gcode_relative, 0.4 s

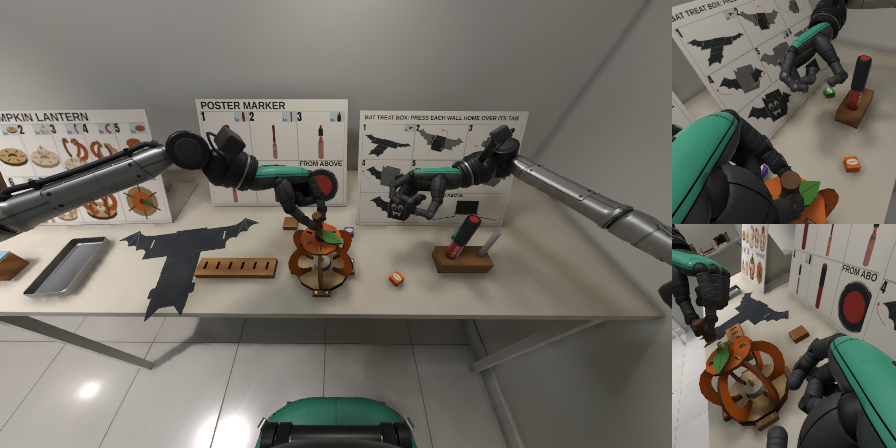R 488 -148 150, -65 55 -52, 65 76 0, 21, tips 17 22 107, 17 72 108, 6 44 75, -10 40 66, -21 39 60. L 437 38 181, -33 -47 -82, -76 65 -6, 4, tips 15 -33 124, 16 -59 125, 7 -45 63, -10 -43 56, -21 -39 53. Base. Head 0 40. Camera 143 0 486, 68 0 -74, 0 -100 0

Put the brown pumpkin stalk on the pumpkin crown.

T1 G91 G1 X0.0 Y0.0 Z0.0 A0.0 B0.0 C0.0 S21.4
T2 G91 G1 X3.2 Y-2.5 Z-6.9 A-0.2 B0.2 C0.0 S0.0
